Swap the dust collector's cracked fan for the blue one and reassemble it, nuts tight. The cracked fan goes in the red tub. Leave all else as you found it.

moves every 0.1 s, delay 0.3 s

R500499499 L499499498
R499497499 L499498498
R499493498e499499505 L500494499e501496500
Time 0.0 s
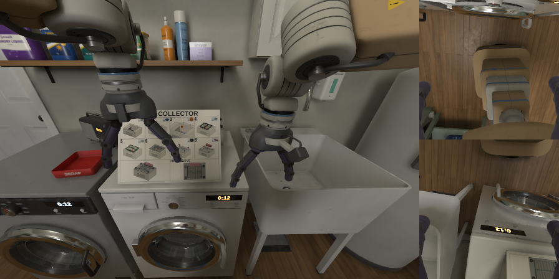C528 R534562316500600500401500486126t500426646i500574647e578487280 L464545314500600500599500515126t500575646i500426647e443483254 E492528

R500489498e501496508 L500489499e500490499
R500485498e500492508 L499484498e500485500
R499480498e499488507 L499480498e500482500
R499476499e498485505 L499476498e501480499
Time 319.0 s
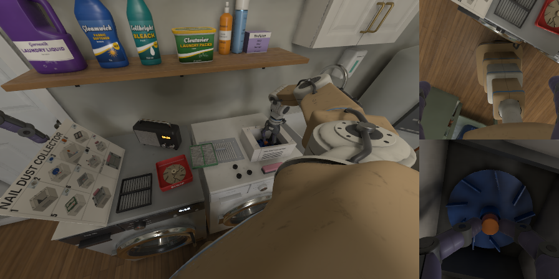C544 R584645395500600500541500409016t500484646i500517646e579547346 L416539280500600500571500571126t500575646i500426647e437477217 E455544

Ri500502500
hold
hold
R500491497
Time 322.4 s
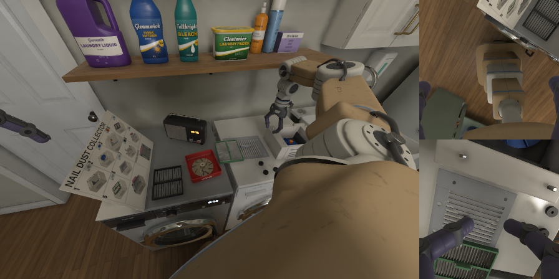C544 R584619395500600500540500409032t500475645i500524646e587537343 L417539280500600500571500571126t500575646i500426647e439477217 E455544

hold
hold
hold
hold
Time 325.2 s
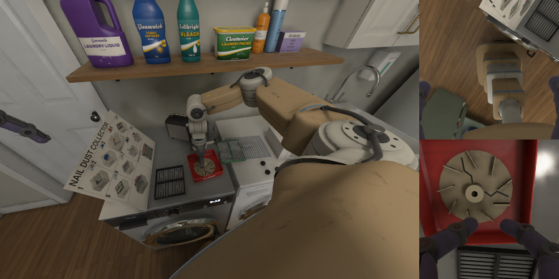C544 R487640353501600500525500403023t500480646i500520646e534544351 L416539280500600500571500571126t500575646i500426647e438477217 E455544

R458507480501502501500
R471504486
R485501492
R496499497
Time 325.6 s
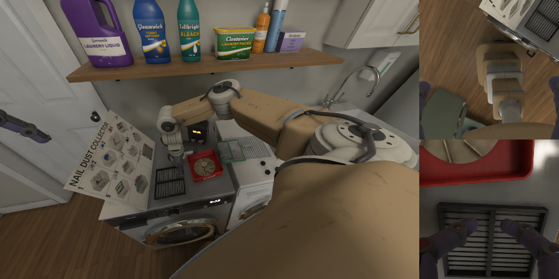C544 R465645343500600499521499402023t500480646i500520646e511550341 L416539280500600500571500571126t500575646i500426647e438477217 E455544

R501499499500500500500
hold
R501498499
R500498498
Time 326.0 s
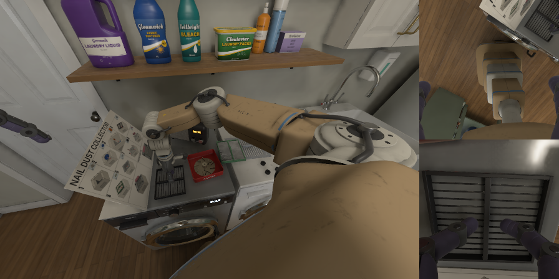C544 R457647340500600500520500402023t500480646i500520646e504552335 L416539280500600500571500571126t500575646i500426647e438477217 E455544

R494501498
R489505498
R489510498
R493514498
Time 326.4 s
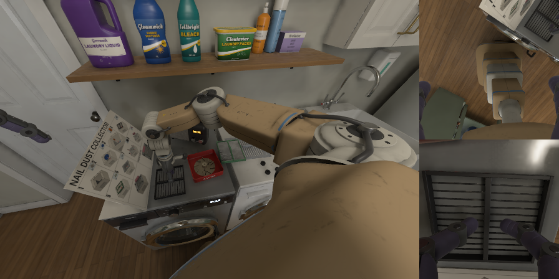C544 R456647340500600500520500402023t500480646i500520646e504552335 L416539280500600500571500571126t500575646i500426647e438477217 E455544

R496515498501500501500
R500515499
R501508499
R502502498
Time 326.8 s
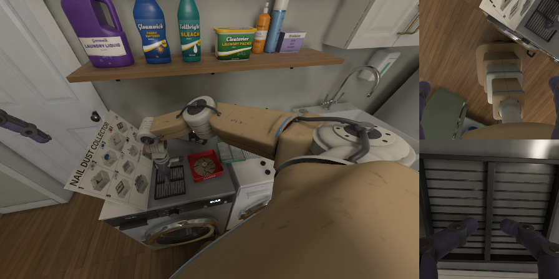C544 R452653340500600499520499402023t500480646i500520646e498555329 L416539280500600500571500571126t500575646i500426647e438477217 E455544

hold
hold
hold
hold
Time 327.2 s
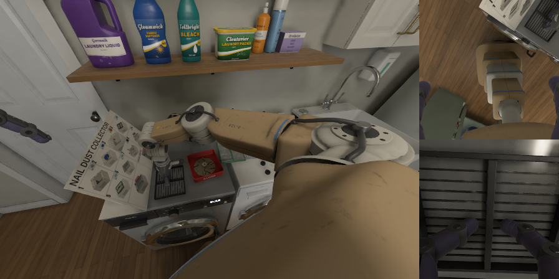C544 R452656340500600500520500402023t500480646i500520646e497558326 L416539280500600500571500571126t500575646i500426647e438477217 E455544

R503499500
hold
Ri500501501
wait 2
Rt500504500i500496500
Ri500495500
hold
Rt500504500i500496500
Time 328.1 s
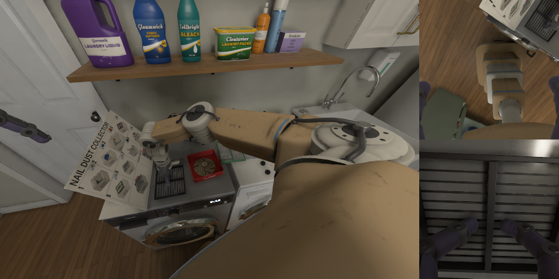C544 R452656340500600500520500402023t500480646i500520646e497558327 L416539280500600500571500571126t500575646i500426647e438477217 E455544

Rt500504500i500496500
Ri500496500
Rt500504500i500496500
Rt500504500i500496500
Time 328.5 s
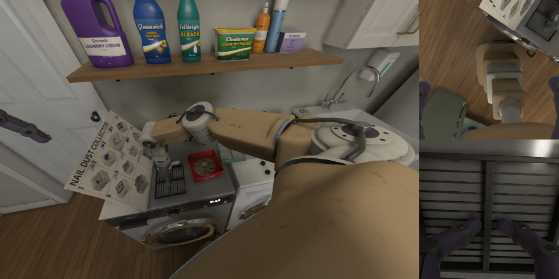C544 R452656340500600500520500402014t500484646i500515646e497558327 L416539280500600500571500571126t500575646i500426647e438477217 E455544

Rt500502500i500496500
Rt500499500i500501500
Rt500505498i500492497
Rt500512495i500484492
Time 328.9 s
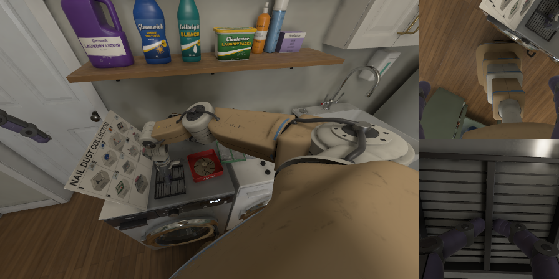C544 R452656340500600500520500402006t500488646i500511646e497558327 L416539280500600500571500571126t500575646i500426647e438477217 E455544

Rt500516492i500478488
Rt500515493
Ri500478489
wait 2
R502489498
R502479497
R502473496
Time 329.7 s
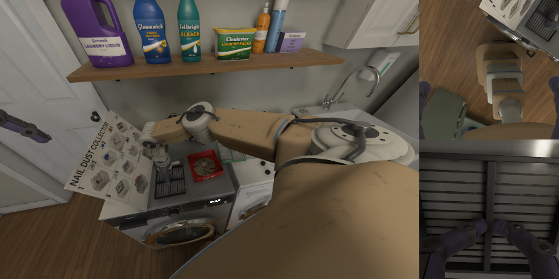C544 R452656340500600500520500402002t500490645i500509646e497558327 L416539280500600500571500571126t500575646i500426647e438477217 E455544

R501471496
R501473496
R501478497499500499500
R501487498
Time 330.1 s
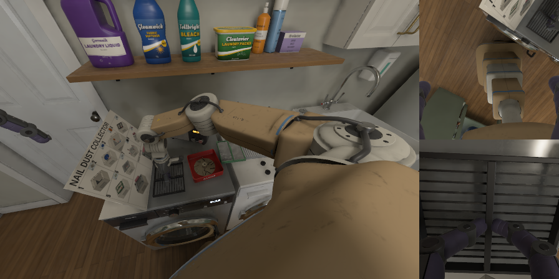C544 R452648339499600501520501402002t500490645i500509646e499554331 L416539280500600500571500571126t500575646i500426647e438477217 E455544

hold
hold
hold
B499497499
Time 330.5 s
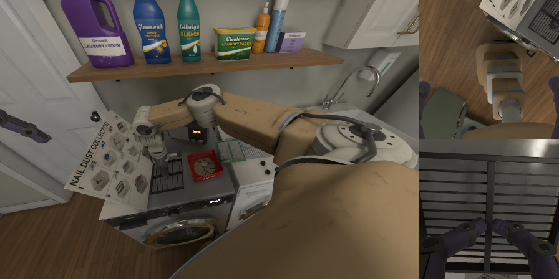C544 R452641339500600500520500402002t500490645i500509646e500549333 L416539280500600500571500571126t500575646i500426647e438477217 E455544

B494489497
B488477493
B483467490
B479460488
B478458487
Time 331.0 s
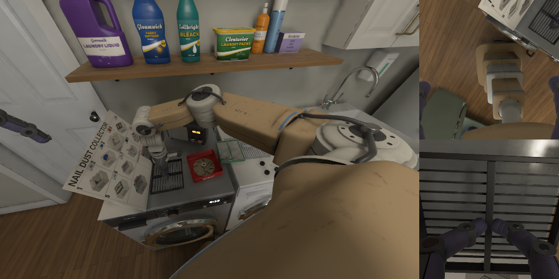C544 R453641339501600500520500402002t500490645i500509646e502549333 L417539280501600500571500571126t500575646i500426647e440477217 E455544

B479459487
B483467489
B488475492
B494488496
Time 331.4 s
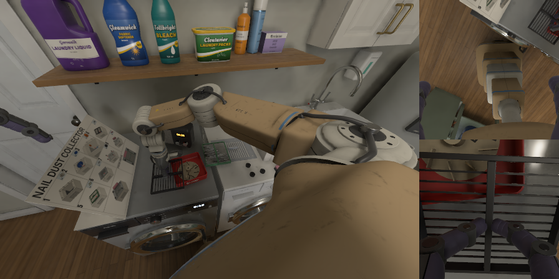C544 R452641339500600500520500402002t500490645i500509646e500549333 L417539280500600500571500571126t500575646i500426647e438477217 E455544

hold
hold
hold
hold
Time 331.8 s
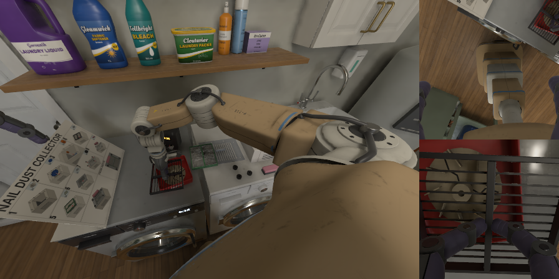C544 R451641338500600499520499402002t500490645i500509646e498549331 L415539280500600500571501571126t500575646i500426647e436477216 E455544

hold
hold
hold
hold
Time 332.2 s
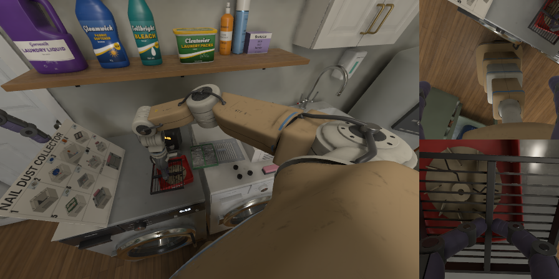C544 R452641339500600500520500402002t500490645i500509646e501549333 L416539280500600500571500571126t500575646i500426647e439477217 E455544

hold
R513493504500505500500
R527488509500510500500e524489522
R537485514500514500500e534485526
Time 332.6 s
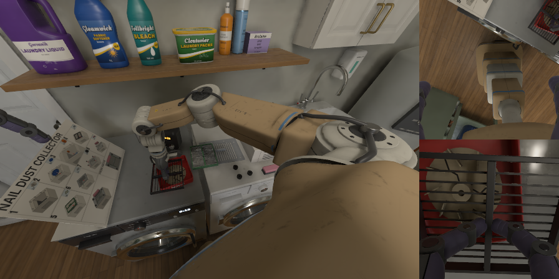C544 R452641339500600500520500402002t500490645i500509646e500549333 L416539280500600500571500571126t500575646i500426647e438477217 E455544

R544485516500516500500e539483526
R545486517500515500500
R546487517500515499500
R546486518499515499500e540486516
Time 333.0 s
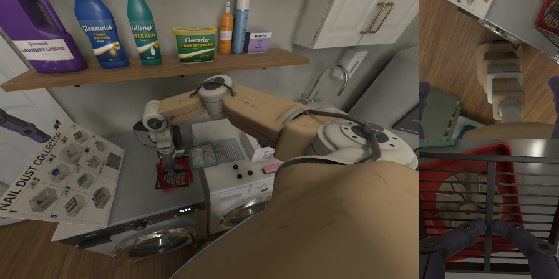C544 R461637343500600500507500400002t500490645i500509646e510545341 L416539280500600500571500571126t500575646i500426647e438477217 E455544

R546487517499515499500e540485512
R546486517500515500500
R545487517500515500500
R545487517500515499500
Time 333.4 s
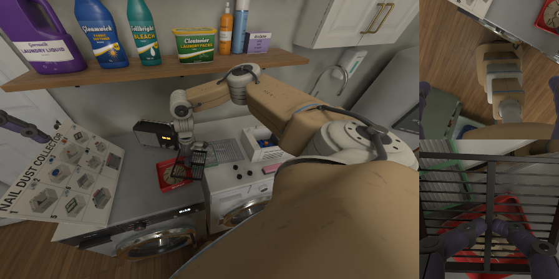C544 R481632351500600500485500401002t500490645i500509646e529539350 L416539280500600500571500571126t500575646i500426647e438477217 E455544

R546489517500515499500
R546488518500515499500e537491497
R546488517500515499500e537490495
R545488517500514500500e537496493
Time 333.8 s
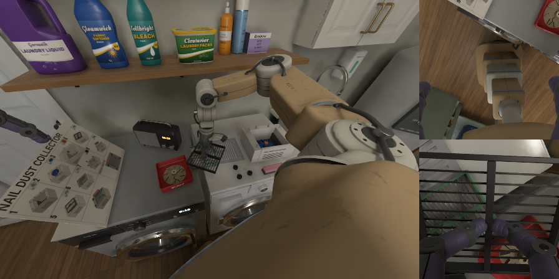C544 R500627359500600500463500407002t500490645i500509646e548536353 L416539280500600500571500571126t500575646i500426647e438477217 E455544

R545489517500514500500e535500491
R545489517500515499500e529501491
R546490517500515499500e527503490
R545490518501515499500e524503490
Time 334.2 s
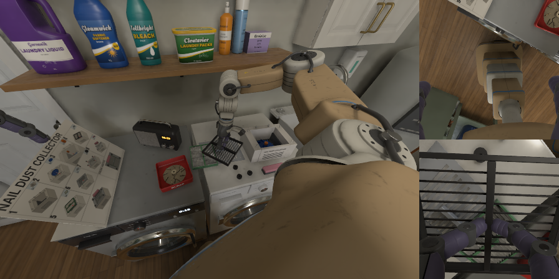C544 R520623367500600500443500418002t500490645i500509646e567533350 L416539280500600500571500571126t500575646i500426647e437477217 E455544

R546491517501515499500e523503489
R546490517500515499500
R546491517500515499500
R546492518501515499500
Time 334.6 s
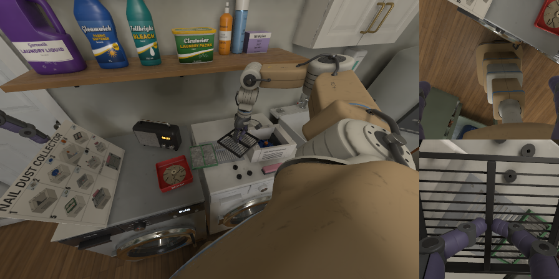C544 R539619375500600500426500432002t500490645i500509646e580534345 L416539280500600500571500571126t500575646i500426647e437477217 E455544

R546492518501515499500
R545493517501516499500
R545495517501516499500
R544500517501517499500
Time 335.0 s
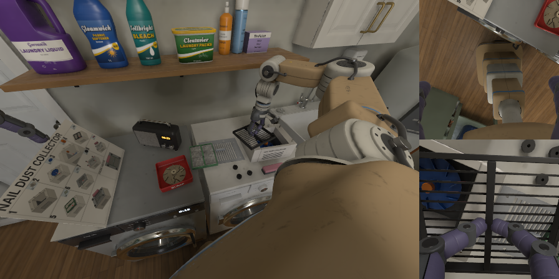C544 R559616383500600499413499451002t500490645i500509646e588535341 L416539280500600500571500571126t500575646i500426647e437477217 E455544

R538504515501516499500
R523507510501510498500
R507509503
R500506499
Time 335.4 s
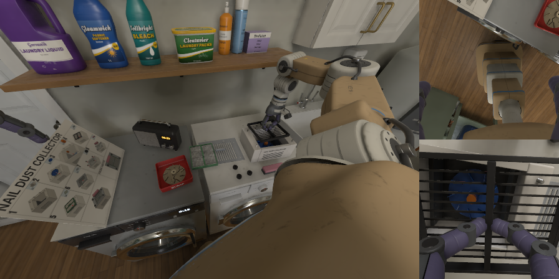C544 R579616391499600499404499473002t500490645i500509646e588535341 L415539280500600500571500571126t500575646i500426647e437477217 E455544

hold
R500497498501500500500
hold
R499499497500500501500
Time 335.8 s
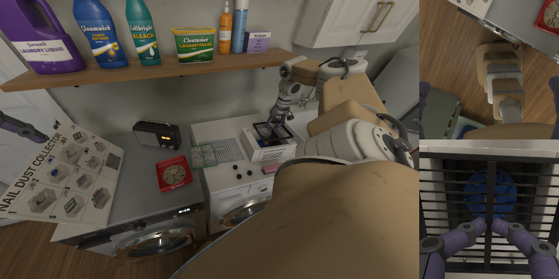C544 R585620394500600499402500482002t500490645i500509646e586535342 L415539280500600500571500571126t500575646i500426647e437477217 E455544

R498503498497500503500
R497507499494499505500
R497510499495499504500
R498512498
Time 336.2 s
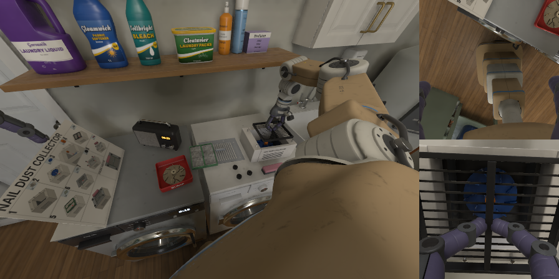C544 R585620394500600500402500482002t500490645i500509646e586535342 L415539280500600500571500571126t500575646i500426647e437477217 E455544

R500510497
R501506496
R500504497
R500503497
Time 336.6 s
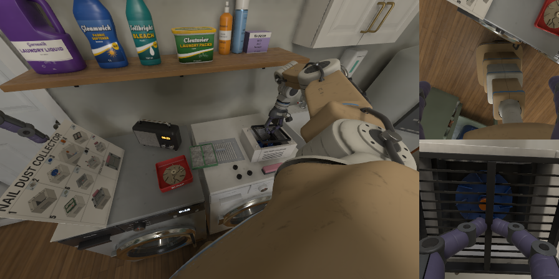C544 R584625394495600493402494481002t500490645i500509646e577538347 L415539280500600500571500571126t500575646i500426647e437477217 E455544

R501501500
R502500501
R502502499502500499500
R500503497504500497500
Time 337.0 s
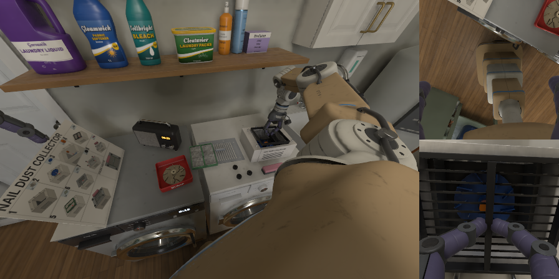C544 R584628394495600493402494481002t500490645i500509646e577540347 L415539280500600500571500571126t500575646i500426647e437477217 E455544

R500503496506500496500
R499503497506500497500
R499503496
R498503496
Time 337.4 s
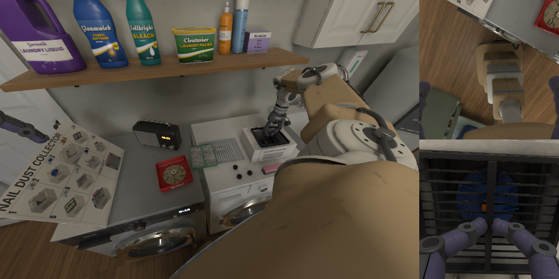C544 R585630395497600496402496481002t500490645i500509646e579540346 L416539280500600500571500571126t500575646i500426647e437477217 E455544

hold
hold
hold
R500498497
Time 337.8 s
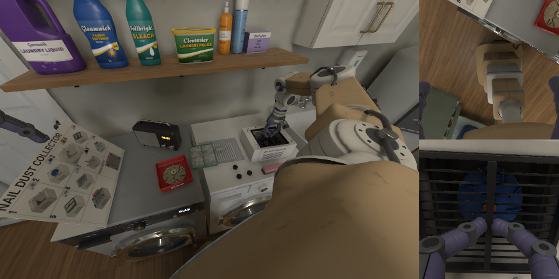C544 R584632394500600501402500481002t500490645i500509646e584540343 L415539280500600500571500571126t500575646i500426647e437477217 E455544

R500500497
R500508497
R500516498
R500517498
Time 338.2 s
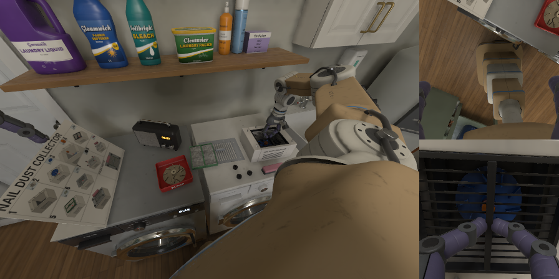C544 R584632394499600501402500481002t500490645i500509646e585540343 L415539280500600500571500571126t500575646i500426647e437477217 E455544

R500513498
R499506498
hold
hold
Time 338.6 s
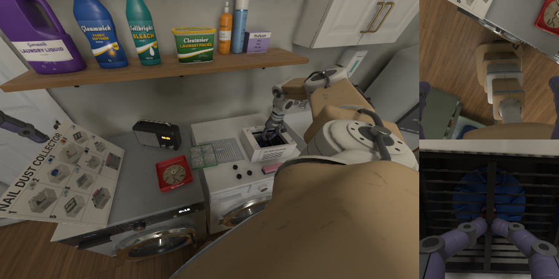C544 R584639394500600501402500481002t500490645i500509646e583542344 L415539280500600500571500571126t500575646i500426647e437477217 E455544

hold
Rt500511496i500483492
Rt500504499i500494498
Rt500499500i500501500
Rt500497500i500503500
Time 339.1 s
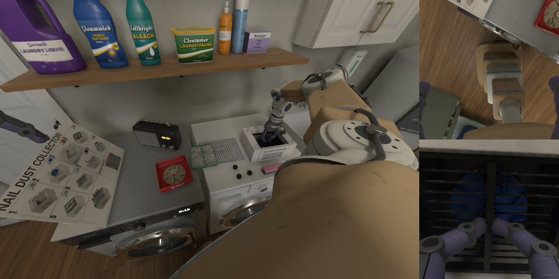C544 R584641394499600501402500481002t500490645i500509646e582543344 L415539280500600500571500571126t500575646i500426647e437477217 E455544

Rt500495500i500505500
Rt500490500i500510500
Rt500489500i500511500
Rt500489501i500511501
Rt500492501i500508501
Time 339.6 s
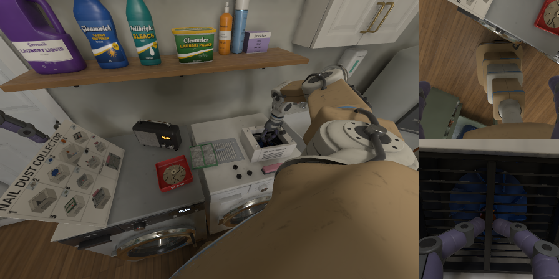C544 R584641394499600501402500481008t500487645i500512646e582543344 L416539280500600500571500571126t500575646i500426647e437477217 E455544

Ri500504501
Rt500506499i500491498
Rt500514496i500481493
Rt500518494i500475490
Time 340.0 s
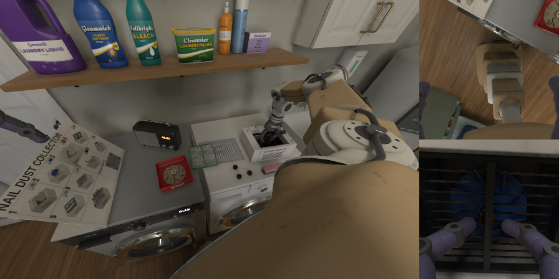C544 R584641394499600501402500481029t500476645i500522646e582543344 L416539280500600500571500571126t500575646i500426647e437477217 E455544

Rt500513495i500481492
R500495498t500492504i500513506
R500486497t500490504i500516506
R500477497t500489504i500518506
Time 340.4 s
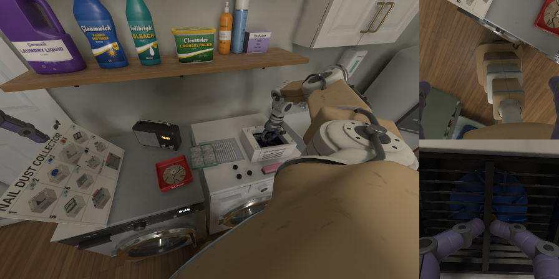C544 R584641394499600501402500481004t500487642i500508641e582543344 L416539280500600500571500571126t500575646i500426647e437477217 E455544

R499471498t500496501i500508502
R500469498t500501500i500501500
R500469498i500497499
R497470497i500497499
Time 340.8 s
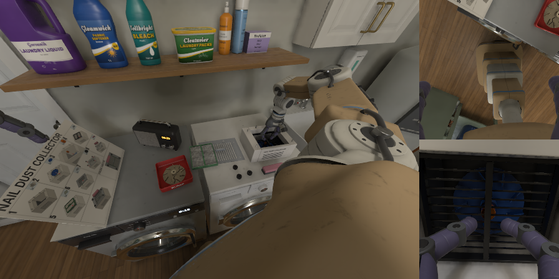C544 R584635394499600501402500481028t500477647i500522647e584541343 L416539280500600500571500571126t500575646i500426647e437477217 E455544

R480474494
R462482491
R452491490
R448497490
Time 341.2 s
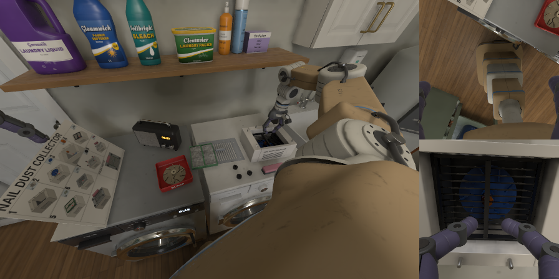C544 R582622394499600501402499481025t500479646i500521647e587538342 L415539280500600500571500571126t500575646i500426647e437477217 E455544

R445501489499500500500
R445504489
R447506489
R446508489
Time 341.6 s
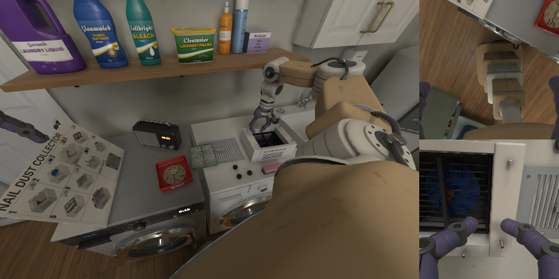C544 R562620391500600501402500481025t500479646i500521647e585536343 L415539280500600500571500571126t500575646i500426647e437477217 E455544

R448509489
R448510490
R447512490
R448514490499499500500
